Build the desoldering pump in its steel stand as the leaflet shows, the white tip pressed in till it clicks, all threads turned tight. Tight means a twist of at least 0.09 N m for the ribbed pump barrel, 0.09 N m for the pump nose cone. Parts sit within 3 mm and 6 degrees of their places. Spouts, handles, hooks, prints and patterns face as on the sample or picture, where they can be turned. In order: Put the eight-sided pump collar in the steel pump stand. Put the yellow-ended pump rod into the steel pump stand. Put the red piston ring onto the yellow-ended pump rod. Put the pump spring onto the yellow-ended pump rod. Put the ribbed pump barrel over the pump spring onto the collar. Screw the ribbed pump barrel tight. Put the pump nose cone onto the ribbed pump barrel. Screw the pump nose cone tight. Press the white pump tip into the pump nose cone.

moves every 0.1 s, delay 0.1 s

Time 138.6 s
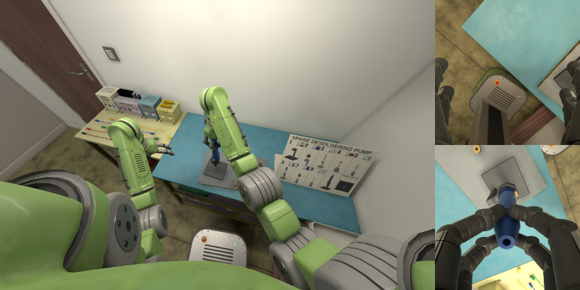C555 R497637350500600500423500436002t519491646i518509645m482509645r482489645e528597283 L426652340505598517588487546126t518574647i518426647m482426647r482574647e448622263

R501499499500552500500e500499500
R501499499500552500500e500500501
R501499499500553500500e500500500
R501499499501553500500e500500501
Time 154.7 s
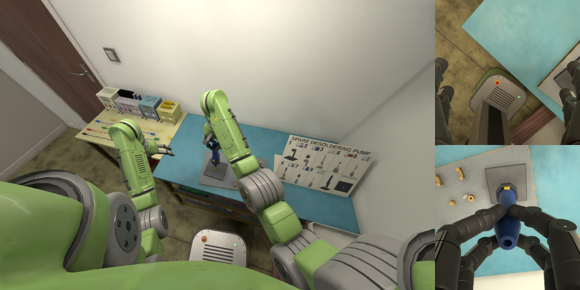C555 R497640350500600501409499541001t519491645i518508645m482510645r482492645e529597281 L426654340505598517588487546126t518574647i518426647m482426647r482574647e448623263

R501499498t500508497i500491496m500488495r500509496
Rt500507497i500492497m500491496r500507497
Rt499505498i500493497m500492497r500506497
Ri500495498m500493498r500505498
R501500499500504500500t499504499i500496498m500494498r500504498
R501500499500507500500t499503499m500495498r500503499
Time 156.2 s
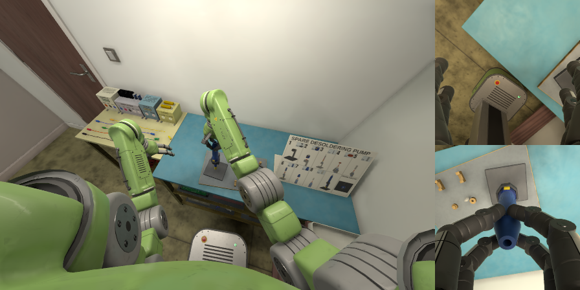C555 R497640350500600500411500545002t519490646i518508645m482510646r482492645e529597282 L426654340505598517588487546126t518574647i518426647m482426647r482574647e448623263

R501500499501489500500m500498499r500499500
R501499498501493500500t500502499i500498499m500497499r500502499
R501500498t500501500i500499500m500499500r500501500
R501501499t500499500i500500499m500501500r500501500
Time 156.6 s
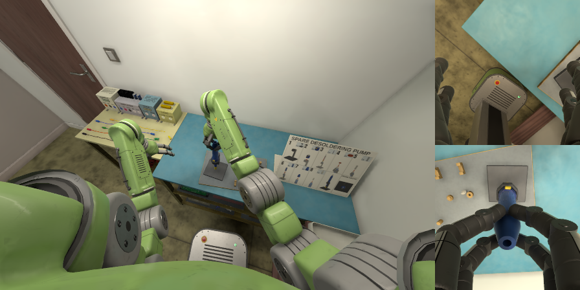C555 R497640350500600501405500531002t519491645i518509646m482509645r482490646e529597281 L426654340505598517588487546126t518574647i518426647m482426647r482574647e448623263

R501501499t500498500i500501500m500502500r500499500
Rt500497500i500502500m500503500r500498500
Rt500496500i500503500m500504500r500497500
Rt499493501i500508501m500508501r500493501
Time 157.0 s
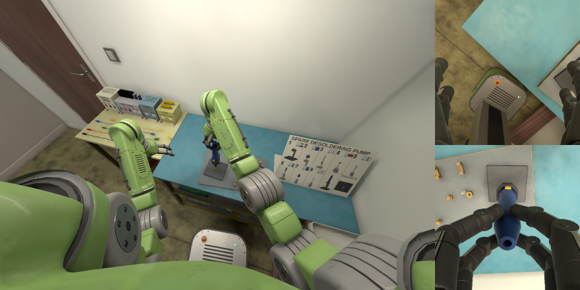C555 R497640350500600501405500531006t519489645i518510645m482511645r482489646e529597282 L426654340505598517588487546126t518574647i518426647m482426647r482574647e448623263

Rt499490501i500512501m500512501r500489500
Rt499493501i500513501m500509501r500488500
Ri500506500m500504500r500494500
Rt500499500i500501500
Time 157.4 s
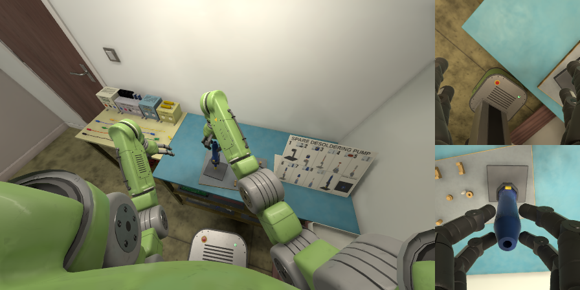C555 R497641350500600501405500532027t518480646i518522646m482522646r482478646e529597281 L426654340505598517588487546126t518574647i518426647m482426647r482574647e448623263

R501493498
R501486498
R501477499r500501500
R501471499500498500500
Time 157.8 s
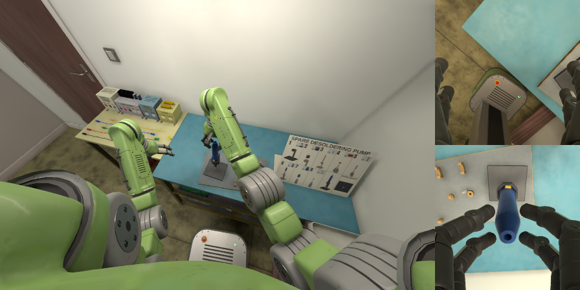C555 R497637350500600501405500532027t518479646i518522646m482521646r482478646e529595281 L426654340505598517588487546126t518574647i518426647m482426647r482574647e448623263

R505467497501488499500
R511467495502477498500t500501500i500499500m500499500r500501500
R521478492503470497500i500498500m500498500r500502500e509488489
R531493489503467496500t500506499i500491498m500492498r500508498e514505484
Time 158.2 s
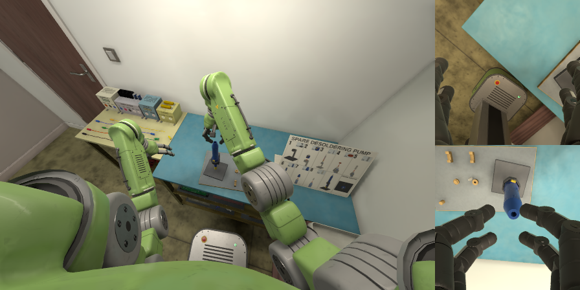C555 R500623349501600504400501508026t518479646i518521646m482521646r482479646e530586280 L426654340505598517588487546126t518574647i518426647m482426647r482574647e448623263

R535511488503464495500t500499500i500500501m500501500r500499500
R533524489503462494500t500505499i500493498m500494498r500506498
R529533490502461493500t500499501i500502501m500502501r500498501
R524538491502461492500
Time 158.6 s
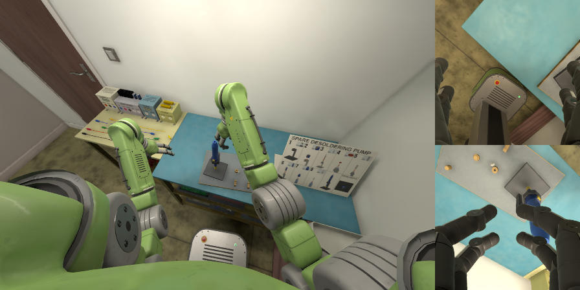C555 R514629345505599510411509455018t518483646i518516646m482517645r482483645e536592272 L426653340505598517588487546126t518574647i518426647m482426647r482574647e448622264

R520540492502461491500t500498501
R518540493502462491500r500499501
R516541494501462490500
R513542494501462489500i500501500
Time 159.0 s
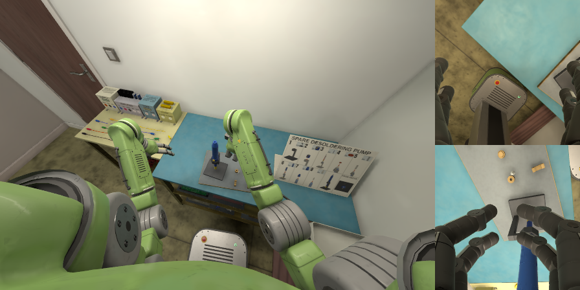C555 R523646342510598517453520414021t518481647i518518646m482519646r482481646e541603262 L426653340505598517588487546126t518574647i518426647m482426647r482574647e448622264

R511543495500462489500
R510544495500462489500
R509544496500462488500
R507544496499463487500
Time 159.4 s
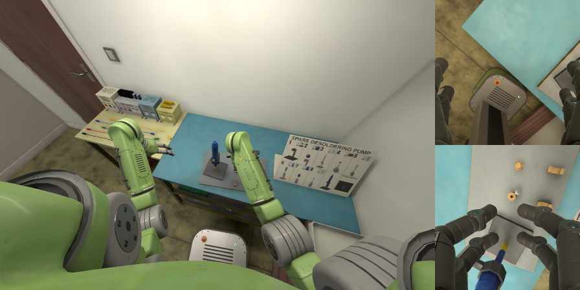C555 R527666341514596524512522403022t518481647i518519646m482519646r482481647e544611254 L426653340505598517588487546126t518574647i518426647m482426647r482574647e448623264

R505544496499463486500
R504544497499463486500
R503540498499466487500
R502536498498471488500
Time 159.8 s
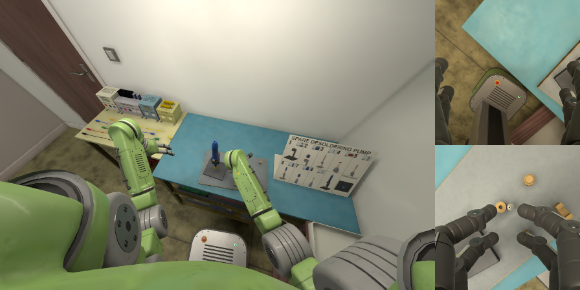C555 R530685340519593531566511425022t518481647i518519646m482519646r482481647e545617249 L426653340505598517588487546126t518574647i518426647m482426647r482574647e448623264

R502527498499478491500
R501516499500486494500
R500508499500493497500
R500502499500498499500
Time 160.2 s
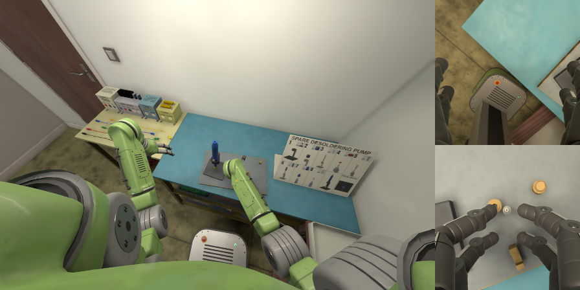C555 R530695340521591535585500448022t518481647i518519646m482519646r482481647e545620248 L426653340505598517588487546126t518574647i518426647m482426647r482574647e448623264

hold
hold
R501505500
R502511500t500503500i500498500m500498500r500503500
R502514499t500505500i500495500m500496500r500505500
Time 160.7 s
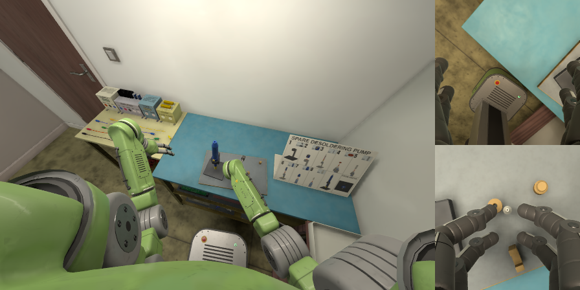C555 R530697340521591535585500448022t518481647i518519646m482519646r482481647e545621248 L426653340505598517588487546126t518574647i518426647m482426647r482574647e448623264

R501513499t500505500r500505500
R500507499t500505500i500495500m500496500r500505500
Rt500505500i500495500m500496500r500505500
Rt500505500i500495500m500496500r500505500
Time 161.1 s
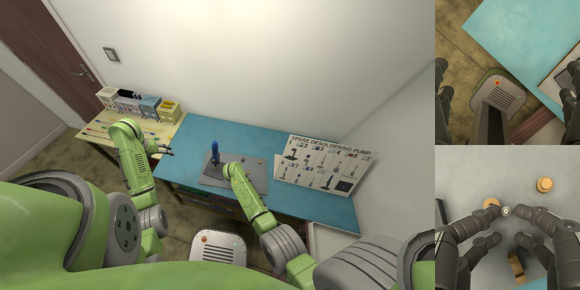C555 R530702340521591535585500448012t518487647i518515646m482515646r482486647e544623249 L426653340505598517588487546126t518574647i518426647m482426647r482574647e448623264

Rt500505500i500495500m500496500r500505500
Rt500501500i500499500m500496501r500505500
Rm500496501r500505500
Ri500500499m500495500r500505500
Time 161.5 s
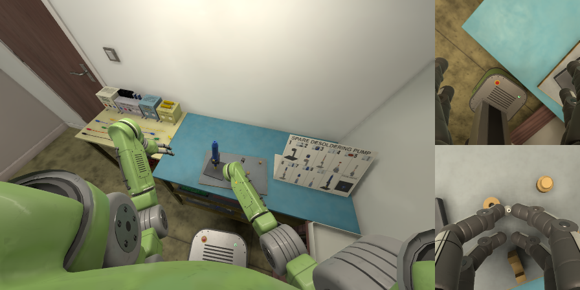C555 R530702340521591535585500448006t518490647i518512647m482511646r482491647e545623249 L426653340505598517588487546126t518574647i518426647m482426647r482574647e448623264

Rt500500499m500494499
Rt500505498i500493498m500495498r500505498
Rt500509497i500488496m500491495r500509495
R500500499t500507498i500491497m500493496r500507496
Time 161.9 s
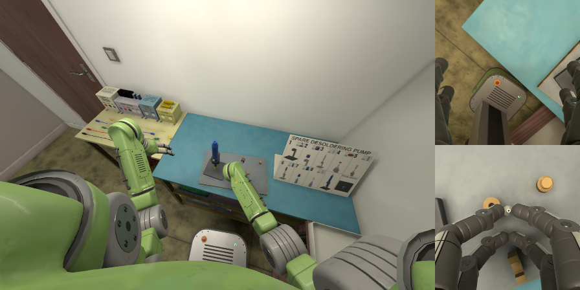C555 R530702340521591535585500448006t518490647i518512647m482507647r482494647e545623249 L426653340505598517588487546126t518574647i518426647m482426647r482574647e448623264

Ri500491497
Rr500507497
Rt500506497m500493497
Rt500507497i500490496r500508496
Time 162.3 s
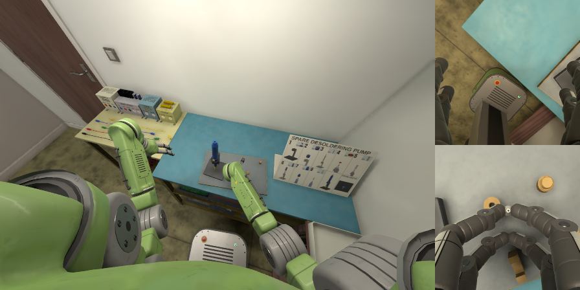C555 R530702340521591535585500448004t518491647i518511647m482507646r482495646e545623249 L426653340505598517588487546126t518574647i518426647m482426647r482574647e448623264

Rm500492497
R500497500
R500491500i500489496m500492496r500508496
R500479499500498500500m500491496
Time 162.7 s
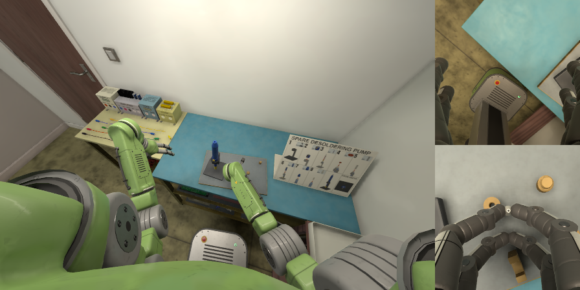C555 R530702340521591535585500448004t518491647i518511647m482507646r482495646e545623249 L426653340505598517588487546126t518574647i518426647m482426647r482574647e448623264

R500467499499494500500r500509496
R499456499499492500500t500508497i500488495m500491496
R497449499499491500500t500509496i500487494m500489495r500511495
R495446500499491499500t500510495i500486493m500488494r500512494e501491497
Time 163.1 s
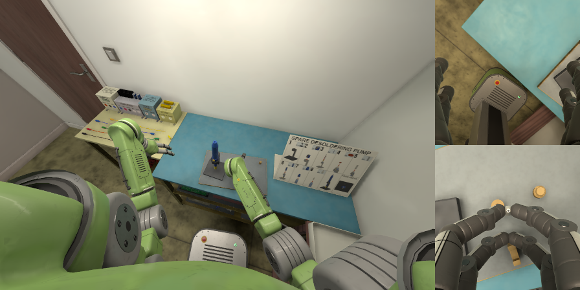C555 R530688340518592536589500454004t518491647i518511647m482507646r482495646e546618246 L426653340505598517588487546126t518574647i518426647m482426647r482574647e448622264

R494446501499491499500
R492446501499490500500i500486494
R490446501499490500500
R488447501499490499500
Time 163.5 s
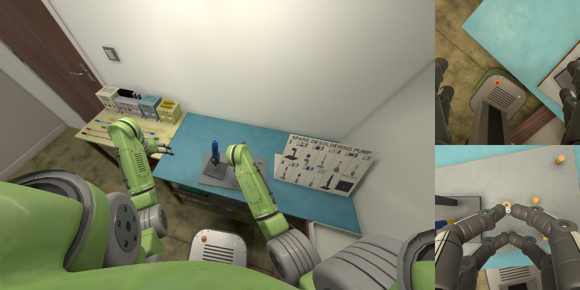C555 R527664340513592537595499468003t518492646i518511646m482507646r482495646e546612245 L426652340505598517588487546126t518574647i518426647m482426647r482574647e448622264

R486448501500491499500
R484448502500491500500
R481449502499490500500
R478451503500490499500
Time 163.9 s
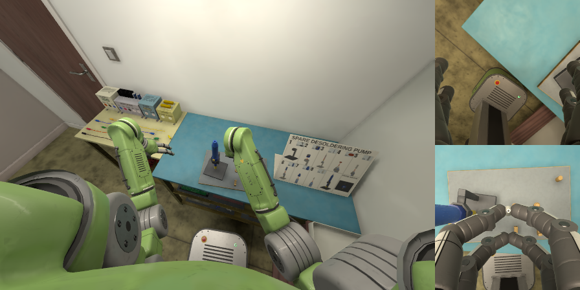C555 R520641341508592539598499482003t518492646i518511647m482507646r482495646e544608250 L426652340505598517588487546126t518574647i518426647m482426647r482574647e448622264

R474454503500491499500
R470460503500491500500
R466468504500491500500
R469485504501492500500
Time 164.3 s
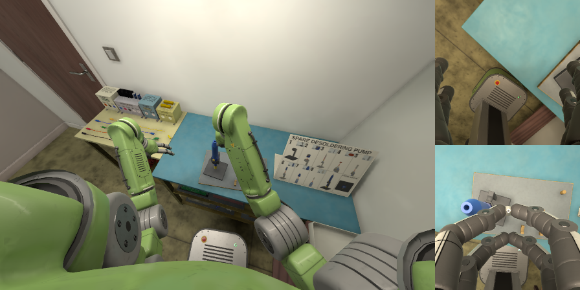C555 R509621343503592539600498497003t518492646i518511647m482507646r482495646e538603259 L426652340505598517588487546126t518574647i518426647m482426647r482574647e448622264

R475504503501494500500
R484515501501495500500
R493516500501496500500
R499511499
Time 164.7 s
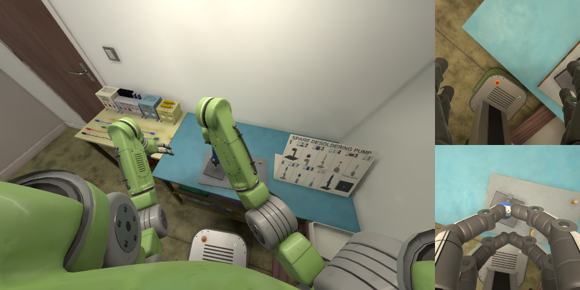C555 R497621345500592540600497507003t518492646i518511647m482507646r482495646e533602263 L426652340505598517588487546126t518574647i518426647m482426647r482574647e448622264

R501505498500499501500
hold
hold
R501499499
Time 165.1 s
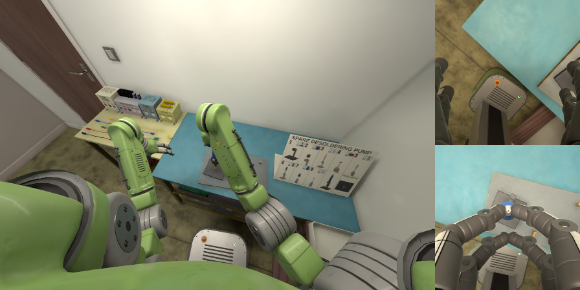C555 R497624345499592540600497509003t518492646i518511647m482507646r482495646e533604262 L426652340505598517588487546126t518574647i518426647m482426647r482574647e448622264

R501500499
R502503499501500500500
R502505499e499507499
R501505499e499508502 Le500500501
R501503499e498506502 Le500498500
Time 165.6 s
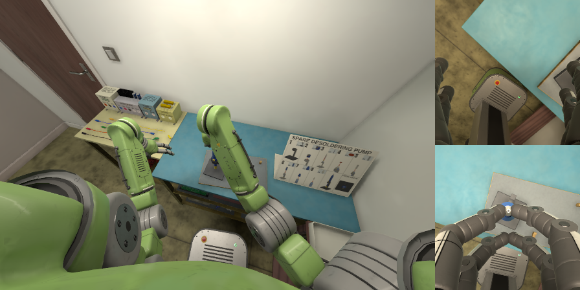C555 R497625345499591541600497509003t518492646i518511647m482507646r482495646e533605262 L426652340505598517588487546126t518574647i518426647m482426647r482574647e448622264

hold
hold
R501501498t500512494i500481491m500484492r500517491
R501502499t500523487i500466479m500469480r500531479
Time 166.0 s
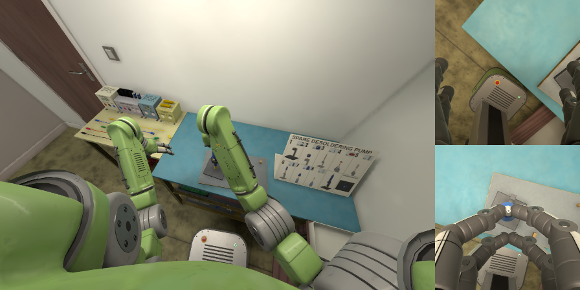C555 R497625345499591541600497509003t518492646i518511647m482507646r482495646e533606263 L426651340505598517588487546126t518574647i518426647m482426647r482574647e448621264

R501503499t500533477i500454463m500457464r500543463
R501504499t500534476i500453462m500456463r500543462
R501507499
R501509499
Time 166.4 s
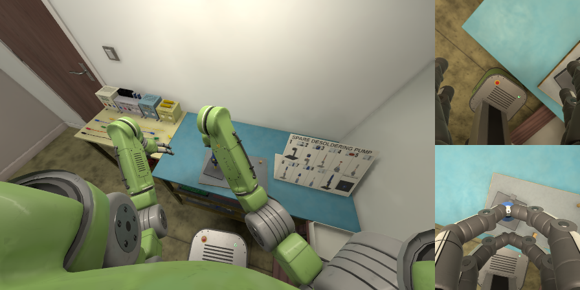C555 R497626345499591542600497509001t519493646i518510646m482506645r482497645e533607262 L426651340505598517588487546126t518574647i518426647m482426647r482574647e448621264

R501511499
R501513499
R501515499498500499500
R501517500
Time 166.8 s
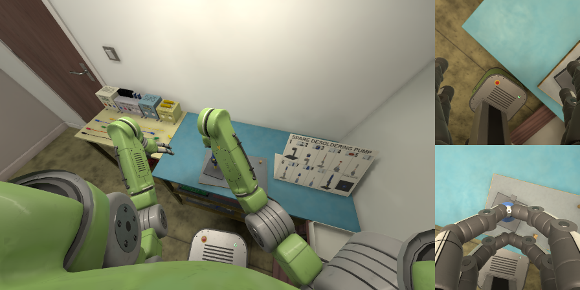C555 R497627346499590543600497509001t519494645i518510646m482505645r482497645e534608263 L426651341505598517588487546126t518574647i518426647m482426647r482574647e448621265

R501516501
R501517500
R501517499
hold
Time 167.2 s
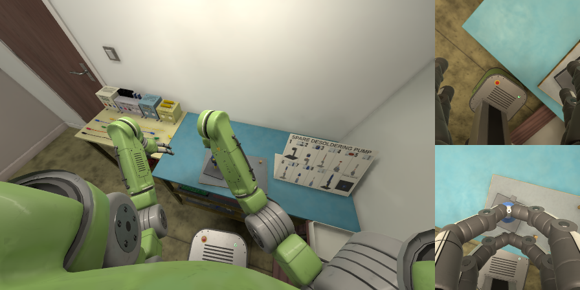C555 R497628346499590544600497509001t519494645i518510646m482505645r482497645e534609263 L426651341505598517588487546126t518574647i518426647m482426647r482574647e448621265

R501517500
hold
R501516500
R501513500
R501509500
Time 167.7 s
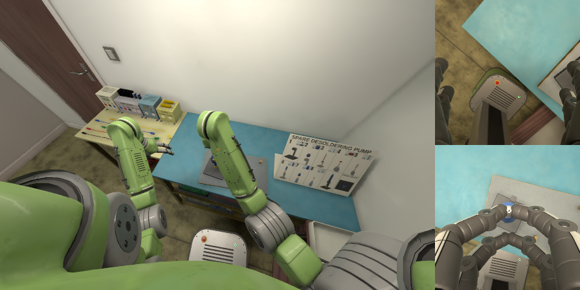C555 R497628346499590544600497509001t519494645i518510646m482505645r482497645e534609262 L426651341505598517588487546126t518574647i518426647m482426647r482574647e448621265

R501506500
R501503499t499526484i500462475m500465475r500535474
R501502499t500509496i500485494m500486494r500514493
Rt500499500i500500501m500500501r500500501
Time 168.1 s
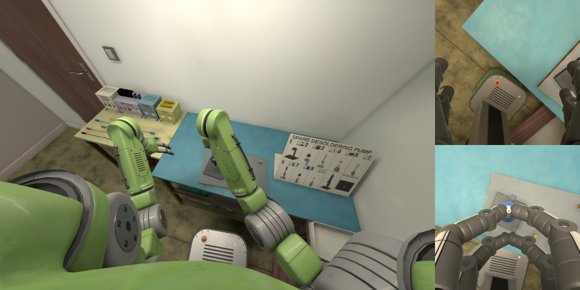C555 R497627345500591542600496509001t519493645i518510646m482506645r482496645e533608262 L426651341505598517588487546126t518574647i518426647m482426647r482574647e448621264

Ri500501500m500501500r500499500
Rt500499499i500501499m500501499r500499499
Rt500498500i500501500m500501499r500499499
Rt500494500i500504500m500506500r500494500
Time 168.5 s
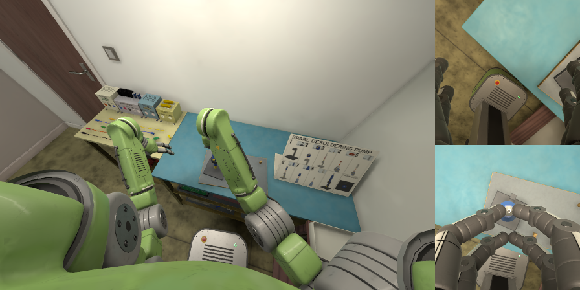C555 R497628345500591541600496509006t519491645i518513646m482508646r482494646e533608262 L426651340505598517588487546126t518574647i518426647m482426647r482574647e448621264

Rt500489501i500508500m500509500r500489500
Rt500490501i500509500m500509501r500489501
Rt500495501i500505500
Ri500500501
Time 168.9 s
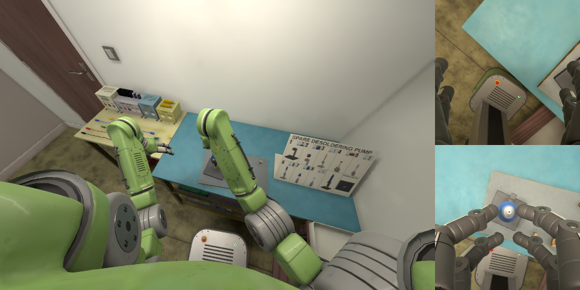C555 R497628345500591541600496509022t519481646i518519646m482515646r482486646e533608262 L426651340505598517588487546126t518574647i518426647m482426647r482574647e448621264

R501499498t500501500i500498500m500502500r500498500
R501499498
hold
Ri500499500
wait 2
R501494499t500494500i500506500m500506500r500494500
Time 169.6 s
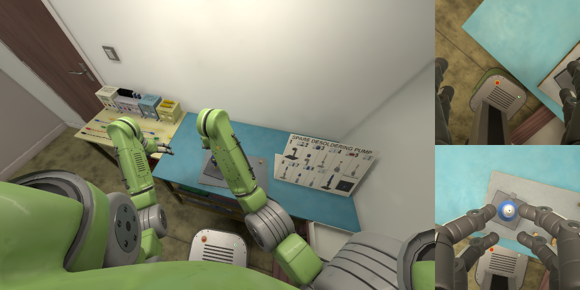C555 R497628345500591541600496509023t519481646i518519647m482519647r482481646e533608262 L426651340505598517588487546126t518574647i518426647m482426647r482574647e448621264

R502487498t500491500i500509500m500509500r500491500
R504478496502499501500
R509473493504498502500
R521474486506497502500
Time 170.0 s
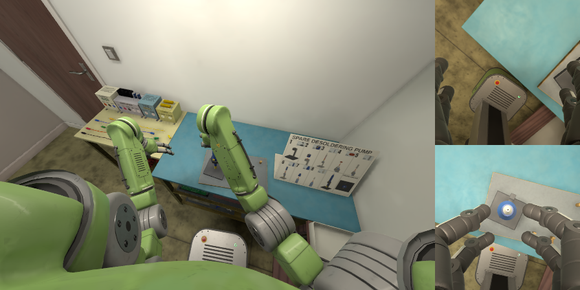C555 R497623344499591542600497509037t519473647i518526647m482526647r482474647e533605262 L426651340505598517588487546126t518574647i518426647m482426647r482574647e448621264

R531480478507497502500r500499500
R535489476506497502500
R533496478505498502500
R524500484504498501500
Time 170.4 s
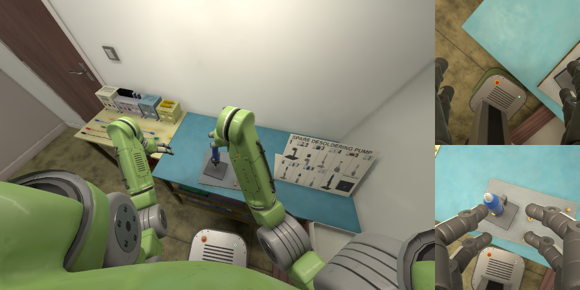C555 R508614337493586550599499514040t519472647i518528647m482528647r482472647e541607252 L426651340505598517588487546126t518574647i518426647m482426647r482574647e448621264

R514502490502499500500
R506502496501500500500
hold
hold
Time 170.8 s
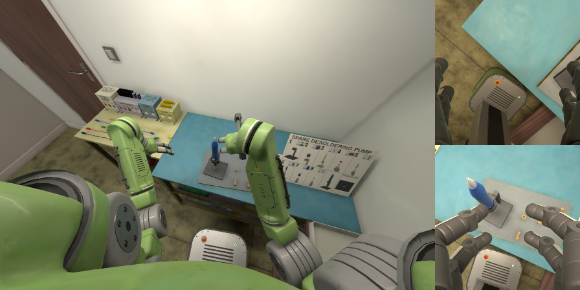C555 R515614333491584554599500516040t519472647i518528647m482528647r482472647e545611245 L426651341505598517588487546126t518574647i518426647m482426647r482574647e447621264

hold
hold
hold
hold
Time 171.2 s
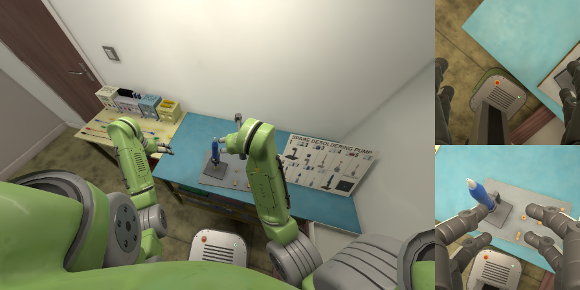C555 R515614333491584554599500516040t519472647i518528647m482528647r482472647e546611245 L426651340505598517588487546126t518574647i518426647m482426647r482574647e448621264

hold
hold
hold
hold
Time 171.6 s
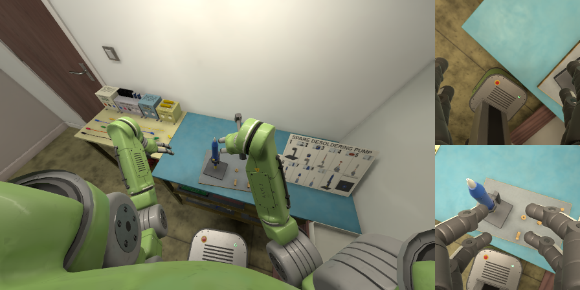C555 R515614333491584554599500516040t519472647i518528647m482528647r482472647e546611245 L426651340505598517588487546126t518574647i518426647m482426647r482574647e448621264

hold
hold
hold
hold
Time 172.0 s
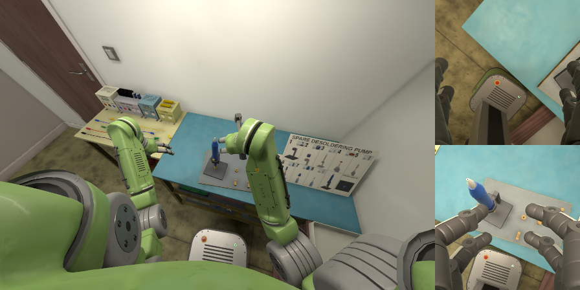C555 R515614333491584554599500516040t519472647i518528647m482528647r482472647e546611245 L426651340505598517588487546126t518574647i518426647m482426647r482574647e448621264

done
